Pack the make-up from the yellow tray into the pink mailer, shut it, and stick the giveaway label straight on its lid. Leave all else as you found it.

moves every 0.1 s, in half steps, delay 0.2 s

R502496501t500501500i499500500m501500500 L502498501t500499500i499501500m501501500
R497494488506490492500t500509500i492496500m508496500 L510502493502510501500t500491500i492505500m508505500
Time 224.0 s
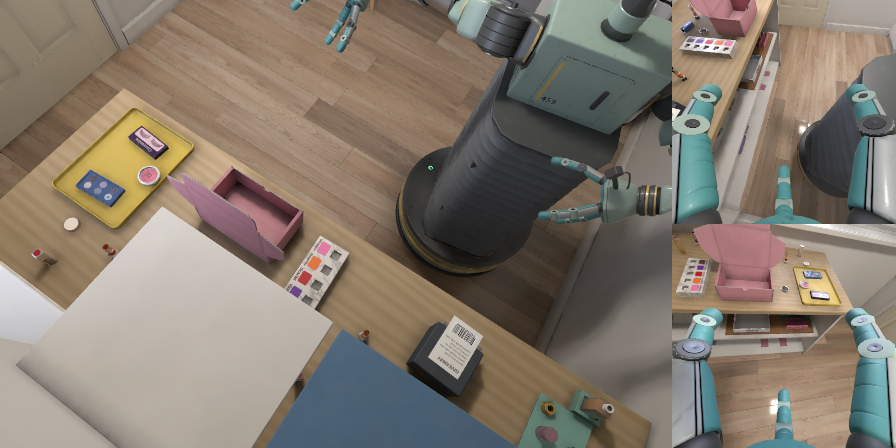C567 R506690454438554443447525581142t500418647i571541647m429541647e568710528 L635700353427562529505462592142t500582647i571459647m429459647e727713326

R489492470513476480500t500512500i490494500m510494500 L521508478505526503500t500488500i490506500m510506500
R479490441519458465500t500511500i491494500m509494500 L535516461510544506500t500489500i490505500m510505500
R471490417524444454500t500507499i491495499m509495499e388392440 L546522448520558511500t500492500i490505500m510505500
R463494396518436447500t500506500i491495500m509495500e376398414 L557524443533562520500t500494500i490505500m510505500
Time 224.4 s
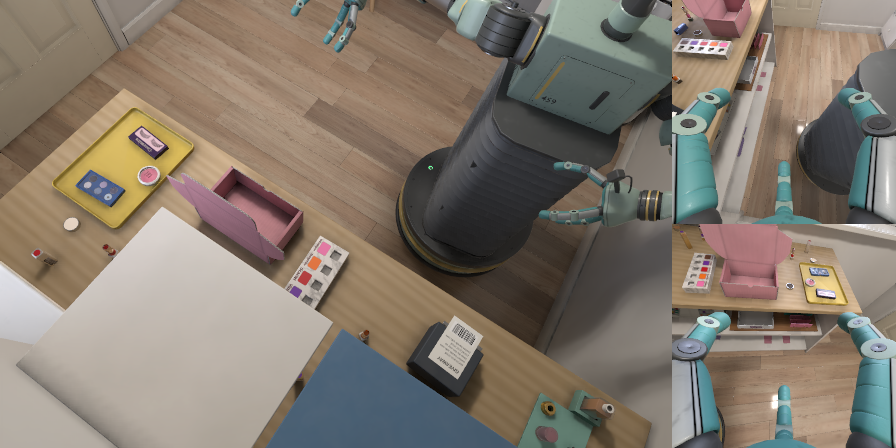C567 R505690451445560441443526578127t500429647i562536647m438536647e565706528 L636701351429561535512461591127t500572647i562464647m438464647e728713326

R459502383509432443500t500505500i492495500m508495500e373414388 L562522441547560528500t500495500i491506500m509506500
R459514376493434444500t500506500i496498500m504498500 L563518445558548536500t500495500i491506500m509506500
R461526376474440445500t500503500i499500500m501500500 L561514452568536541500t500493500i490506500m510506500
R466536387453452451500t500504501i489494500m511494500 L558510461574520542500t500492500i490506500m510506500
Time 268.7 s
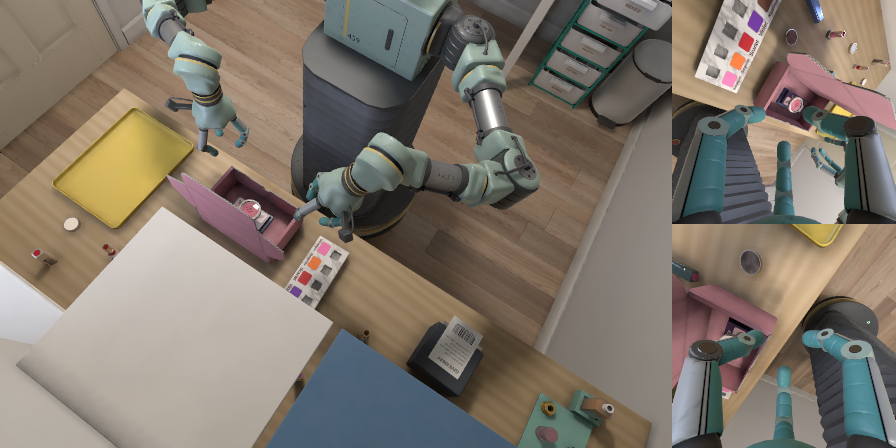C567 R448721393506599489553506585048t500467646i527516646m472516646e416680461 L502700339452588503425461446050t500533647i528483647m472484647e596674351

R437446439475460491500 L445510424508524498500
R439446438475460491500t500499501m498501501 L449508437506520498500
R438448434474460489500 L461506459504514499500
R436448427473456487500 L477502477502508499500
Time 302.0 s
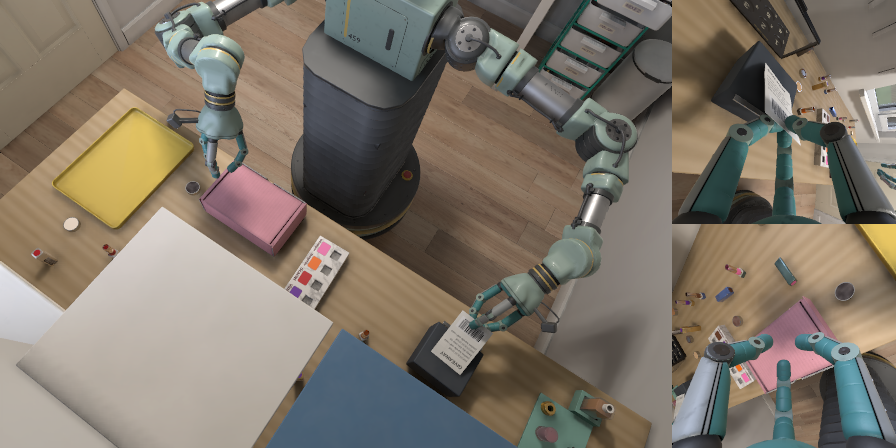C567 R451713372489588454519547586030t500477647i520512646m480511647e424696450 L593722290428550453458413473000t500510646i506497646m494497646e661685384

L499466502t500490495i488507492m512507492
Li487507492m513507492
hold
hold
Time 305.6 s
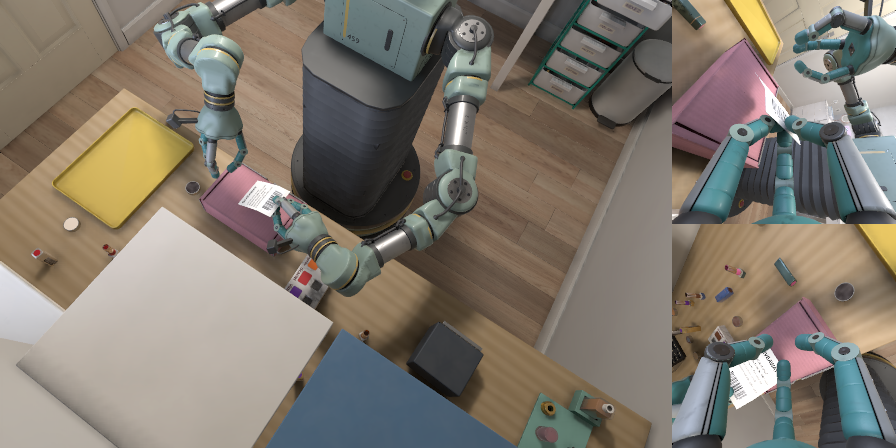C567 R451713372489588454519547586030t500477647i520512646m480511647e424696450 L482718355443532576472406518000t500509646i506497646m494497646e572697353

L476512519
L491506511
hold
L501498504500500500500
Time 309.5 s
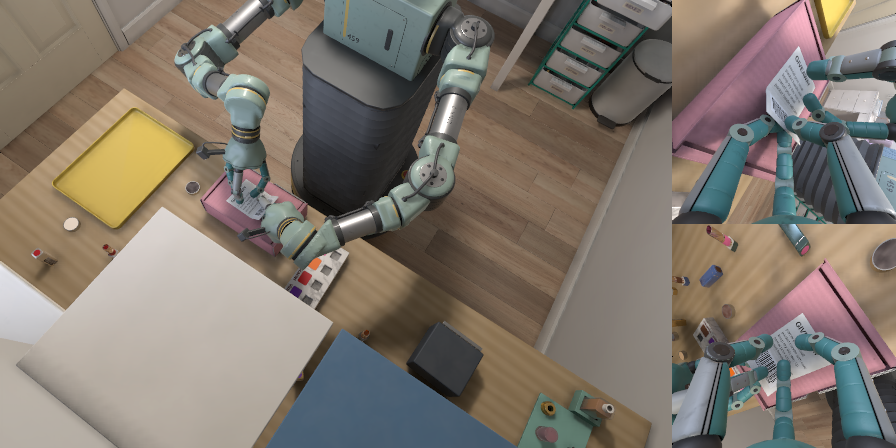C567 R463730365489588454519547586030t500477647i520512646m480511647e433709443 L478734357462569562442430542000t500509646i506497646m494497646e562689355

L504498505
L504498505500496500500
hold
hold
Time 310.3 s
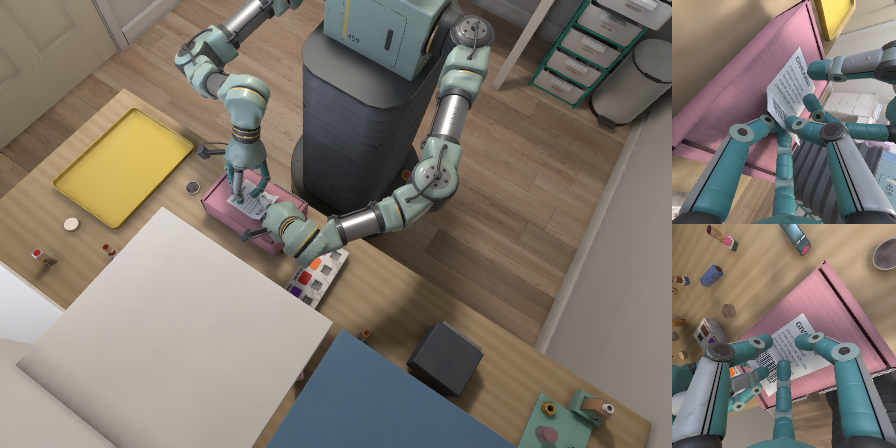C567 R463730365489588454519547586030t500477647i520512646m480511647e433709443 L478734357461569561441430540000t500509646i506498646m494497646e564689354

L504496505500494500500
L504496505
hold
L502498506500498500500
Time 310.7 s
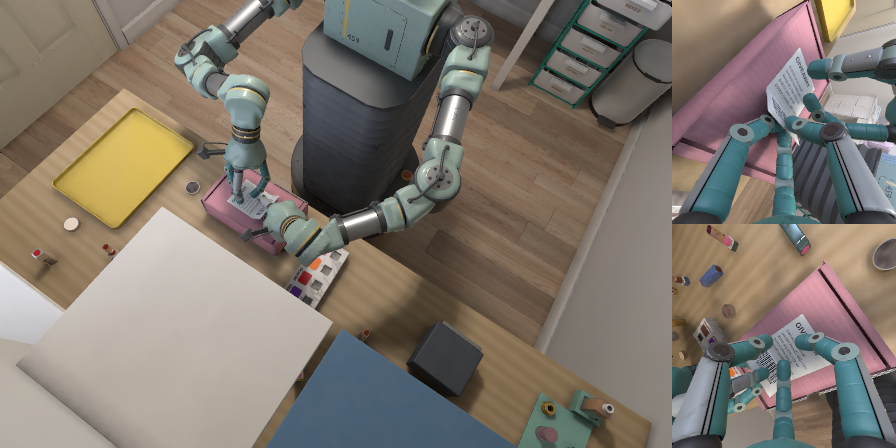C567 R463730365489588454519547586030t500477647i520512646m480511647e433709443 L478734357460569561440430539000t500509646i506498646m495497646e565689354

hold
L501498504
hold
hold
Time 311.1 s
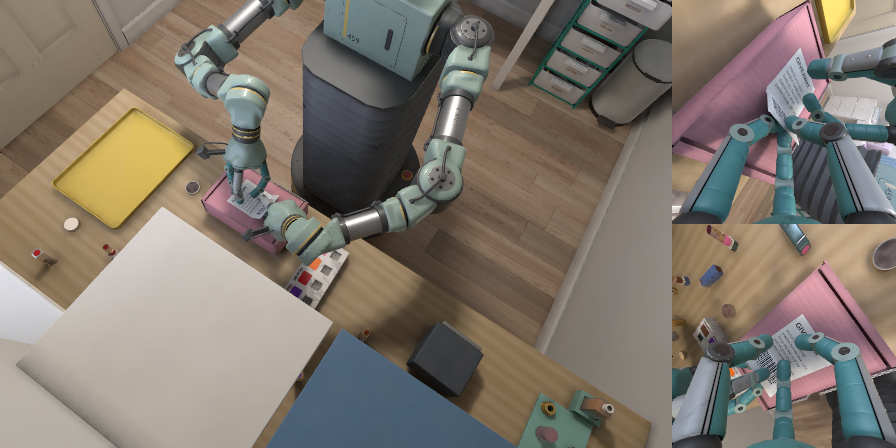C567 R463730365489588454519547586030t500477647i520512646m480511647e433709443 L479734358459569560439430538000t500509646i506498646m495497646e566690353

hold
hold
L501498502
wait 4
R504506501
R506514500500498500500
R509524502
R507526502
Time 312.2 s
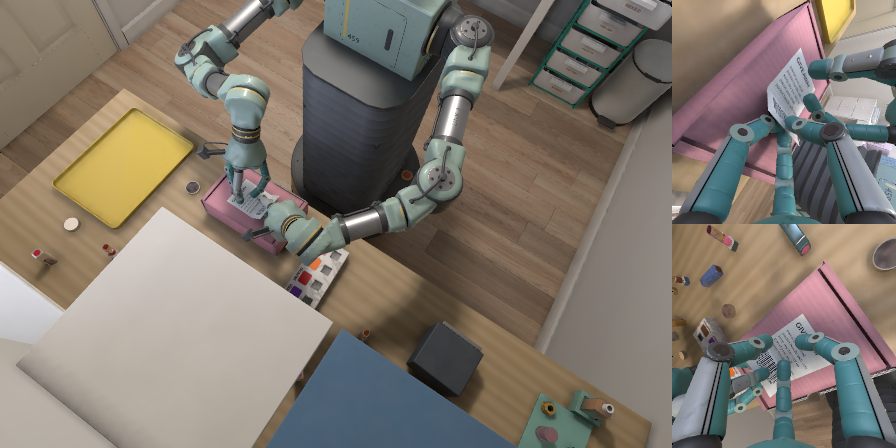C567 R463730365489588454519547586030t500477647i520512646m480511647e433709443 L478734358459569560439430538000t500509646i506498646m494497646e566690353

R505524503500498500500
R502518501
hold
R501510502m500501500 Lt500493496i490505494m510505494
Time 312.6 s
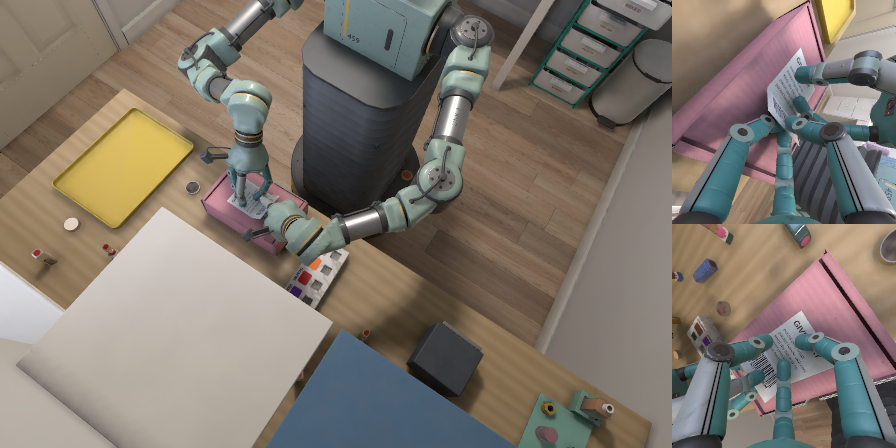C567 R464734365490588454518547586030t500477647i520511646m480511647e434713444 L478734358459569560439430538000t500509646i506498646m495497646e566690353

Lt500497499i497502498m503502498
Lt500501500i501500500m499500500
Ri501503502m500503501 Lt500502500i502499500m498499500
Lt500503500i502498500m497498500
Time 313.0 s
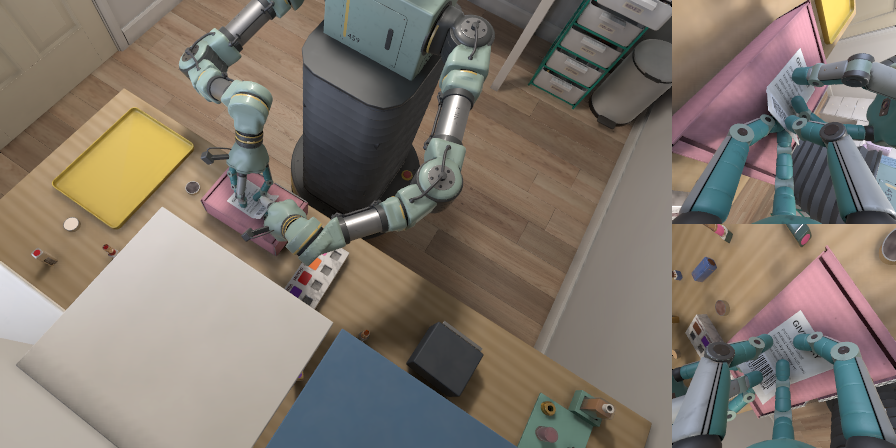C567 R464735365490588454518547586028t500477647i519509645m480510646e434713444 L478734358459569560439430538000t500510646i507497646m494497646e566690354

Ri501504502m500504502 Lt500504499i503498499m496498500
Ri502505502 Lt500503500i502499500m495498501
Rm500505502 Lt500501500m495498501
Ri502506502 Lt500499500m494498501
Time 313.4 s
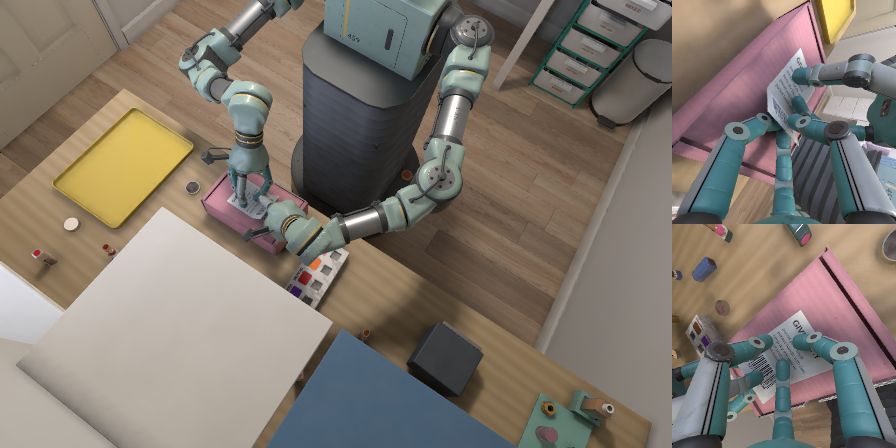C567 R464734365490588454518547586028t500477647i519509646m480510646e434713444 L478734358459569560439430538006t500515646i510495646m493496645e566690354

L506490500
Ri502506502m499505502 L513482496t500503500i505497500m489496502
R501508502m499506502 L527470486t500509500i509494500m483492502
R499504502i503507503 L544458477t500504500i505497500m486495502
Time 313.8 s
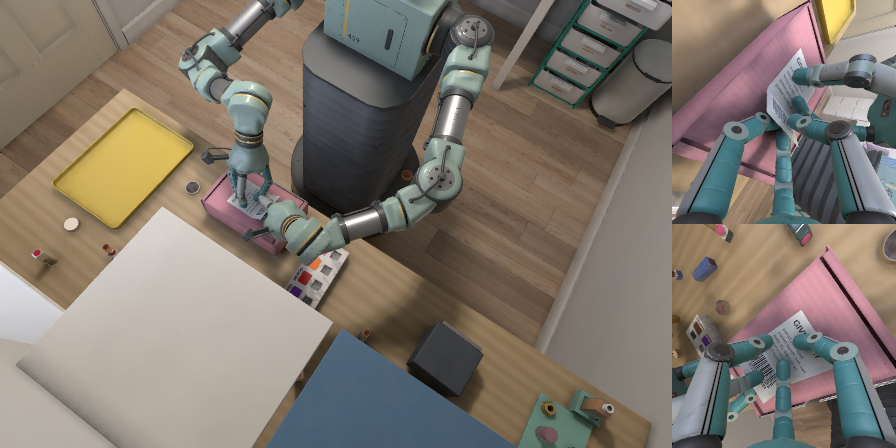C567 R464734365490588454518547586028t500477647i518510646m480510646e434713444 L479734358459569560439430538010t500515646i511494646m491493645e566689353

R501494502i505507503 L558446463t500509501i509494499m487494501
R501482502m499507502 L570440460t500513500i511493499m491494500
R506468498 L579438455t500512500m494496500
R515458494i504504502 L585438453i506496500m498498500
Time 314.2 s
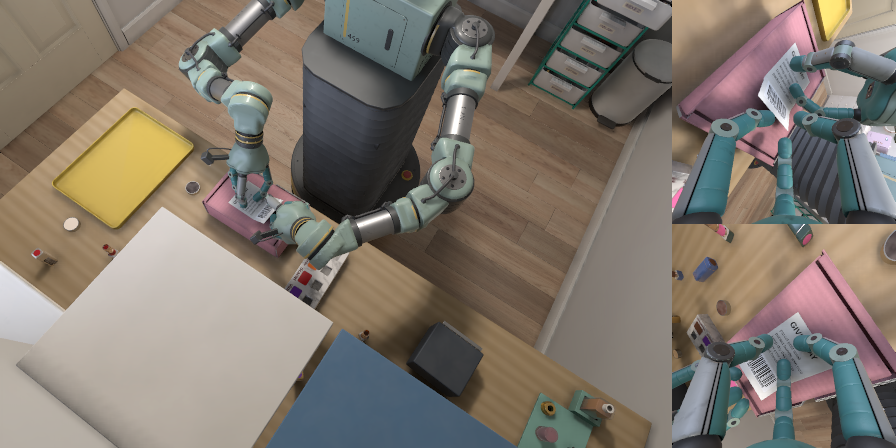C567 R464734364490588454518547586029t500477647i518512647m481512647e434713443 L485728354459569560439430538034t500523647i521489646m475487647e570687352

R533462485i500499499m500498499e522478467 L581444456
R545480477i498496498m500496499 L571452464
R545506477i498496498m500496499 L547468476
R533524483i499497499
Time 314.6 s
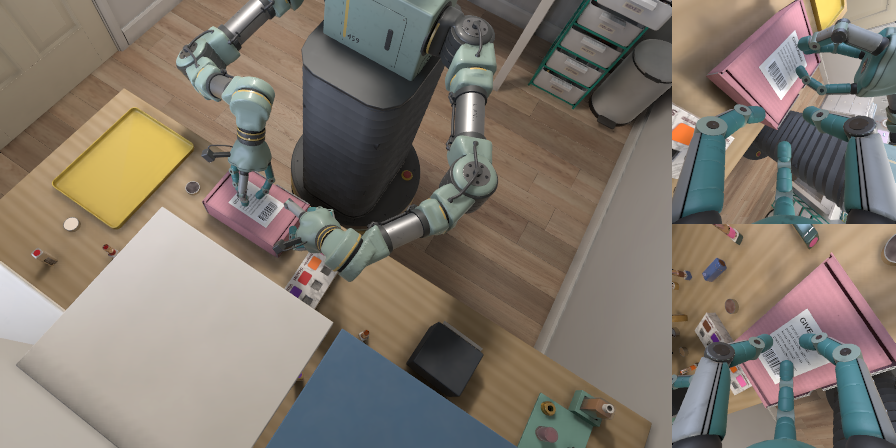C567 R468729362490588454518547586033t500477647i521514648m480514647e436708439 L499718345459569560439430538050t500533646i528484646m471484647e581679350

R518532491
R506532498
R501524502
R501518504
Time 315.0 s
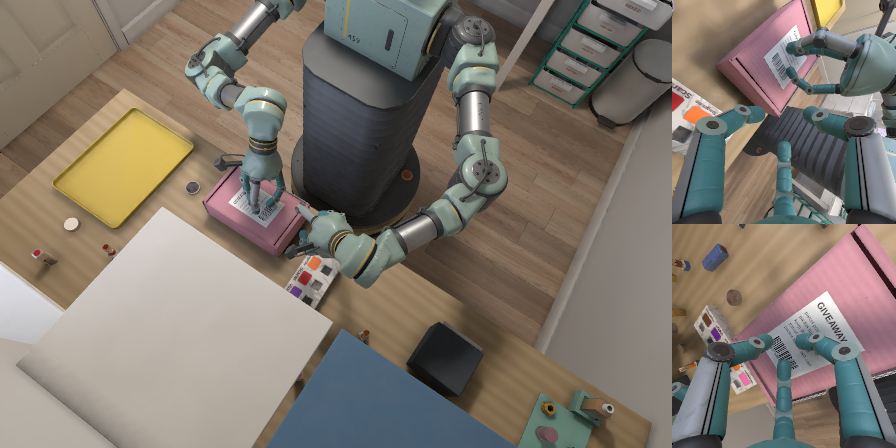C567 R472733359490588454518547587031t500477647i521512647m480512647e440711437 L502716343459569560439430538050t500533646i529483646m471484647e583678350

hold
hold
Ri499503501
Rm500503501
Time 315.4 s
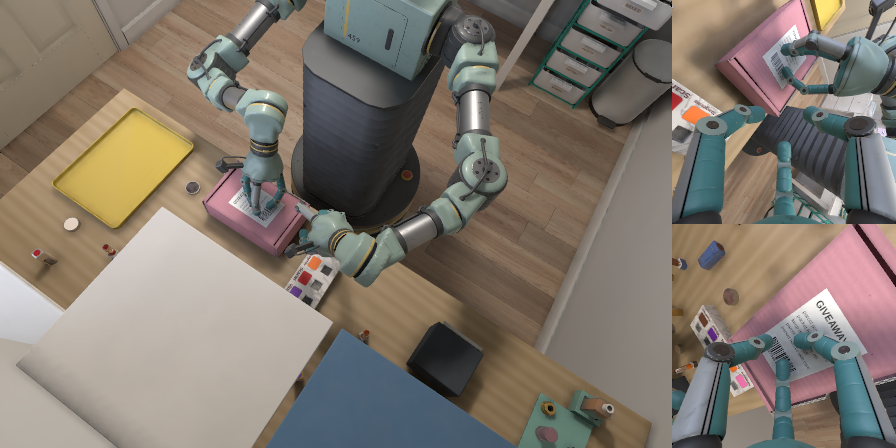C567 R473735360490588454518547586029t500477647i521509646m480509646e440713437 L502716343459569560439430538050t500533646i529483646m471484647e583678350

Ri499504501
Rm499504501
R498500501i499505501
R498486501
R493466504t500492500i508510502m491509501
R484444511t500485500i516514501m483513501
R464424520i514508500m487507500
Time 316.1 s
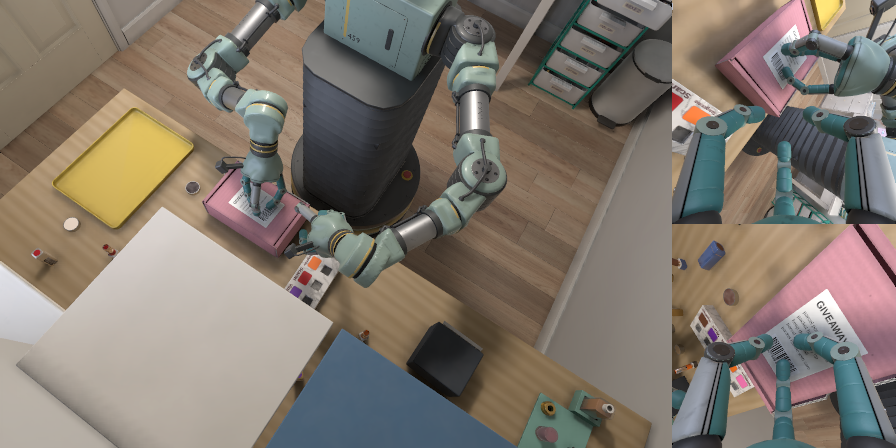C567 R472734359490588454518547587030t500477647i519512646m480512646e440711437 L502716343459569560439430538050t500533646i529483646m471484647e583678350

R442414531i507502499m494502499e456446523
R420416541i502498499e450450535
R408422551m501499500
R407432555
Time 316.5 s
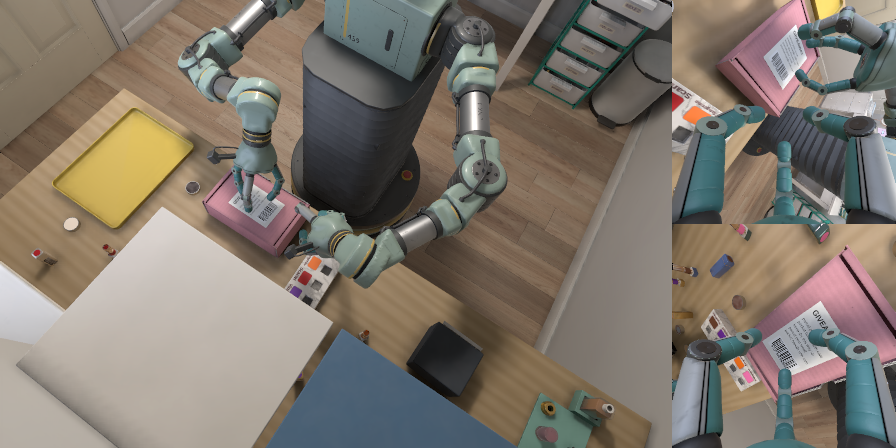C567 R467723362490588454518547586061t500462647i533521647m467520647e433702440 L502716343459569560439430538050t500533646i529483646m471484647e583678350

R415442553i500499500
R435458541m500499500
R461476525
hold
